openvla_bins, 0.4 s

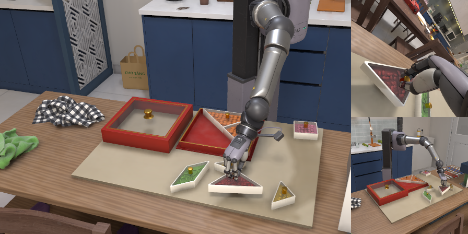R 176 170 1180, -1 89 46, -71 32 -63, 6, tips 12 27 105, 20 45 106, 5 47 105, -8 35 47. Base. Camera 852, -6 -86 -51

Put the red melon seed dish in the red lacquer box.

112 102 162 124 61 89 0 128 128 128 128 128 128 128 128 128 128 128 128 128 128 128
